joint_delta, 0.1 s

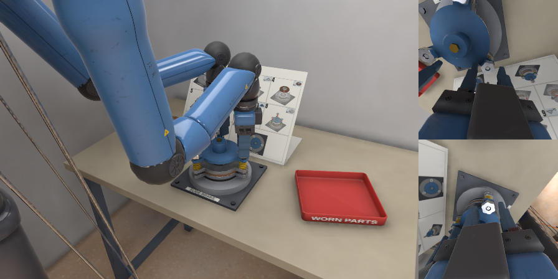R joints -4 3 106 0 -109 56, 448 -189 132, 0 0 -100, -79 -62 0, 45. L joints -34 25 76 0 -101 -166, 499 -67 133, 0 0 -100, 34 94 0, 45. Torso joints 830. Base. Camera -140 -574 586, 65 56 -52, 63 -77 -4

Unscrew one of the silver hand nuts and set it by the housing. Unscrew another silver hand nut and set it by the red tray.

R499496483500522500500 L500499480500521500500 B500500500
